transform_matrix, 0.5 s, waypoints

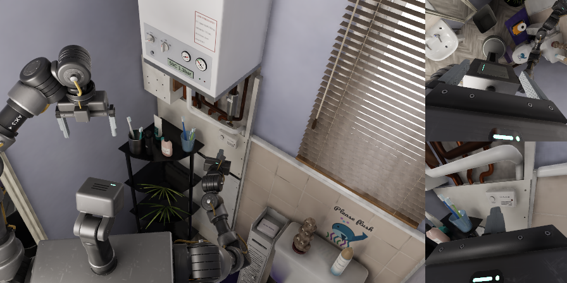R 715 -416 1136, 94 -30 -16, -31 -95 -1, 0. L 316 23 1703, 0 0 -100, 0 -100 0, 110. Camera -424 -174 2448, 67 -12 -73, -11 -99 6
right matrix: 0.150 -0.307 0.940 0.715 -0.054 -0.952 -0.302 -0.416 0.987 -0.005 -0.159 1.136; gripper: 0.000
left matrix: 1.000 0.000 0.000 0.316 0.000 -1.000 0.001 0.023 0.000 -0.001 -1.000 1.703; gripper: 0.110

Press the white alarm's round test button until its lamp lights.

right matrix: 0.093 -0.500 0.861 0.786 0.021 -0.863 -0.504 -0.395 0.995 0.065 -0.070 1.108
left matrix: 1.000 0.000 -0.001 0.316 0.000 -1.000 -0.001 0.023 -0.001 0.001 -1.000 1.703
